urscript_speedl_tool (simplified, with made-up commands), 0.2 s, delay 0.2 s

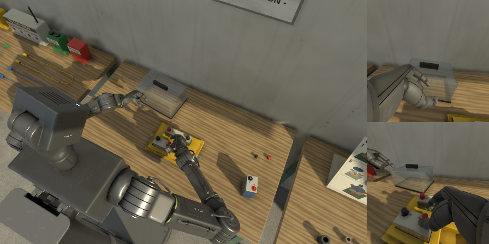R -63 1091 528, -63 72 31, 44 0 90, 16, tips 13 20 105, 13 59 105, 6 36 62, -8 34 55, -18 33 50. L -188 1021 705, 69 72 -8, -11 0 -99, 16, tips 13 -19 105, 13 -59 106, 5 -37 62, -8 -34 55, -18 -33 50. Base. Camera 1187, 0 86 50, 100 0 0

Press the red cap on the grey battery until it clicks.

right: speedl(in_tool([-0.008, -0.028, 0.008, 0.00, 0.00, 0.00]), a=5)
right: rq_move(206)
right: set_thumb([0.000, 0.000, 0.000])
right: set_index([0.000, 0.000, 0.000])
right: set_middle([0.000, 0.000, 0.000])
right: set_ring([0.000, 0.000, 0.000])
right: set_little([0.000, 0.000, 0.000])
left: speedl(in_tool([0.000, 0.000, 0.000, 0.00, 0.00, 0.00]), a=5)
left: rq_move(205)
left: set_thumb([0.000, 0.000, 0.000])
left: set_index([0.000, 0.000, 0.000])
left: set_middle([0.000, 0.000, 0.000])
left: set_ring([0.000, 0.000, 0.000])
left: set_little([0.000, 0.000, 0.000])
set_base([0.000, 0.000, 0.00])
